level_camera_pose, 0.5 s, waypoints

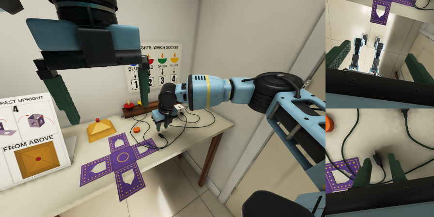R -3 365 436, -13 97 21, 87 0 50, 34. L -91 98 175, 0 100 0, 88 0 48, 110. Base. Camera 1202, 0 50 86, 100 0 0
R499591359487597521587500550034 L477525294500600500588500548110 B500500500

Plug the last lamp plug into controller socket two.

R498594354487597521587500550034
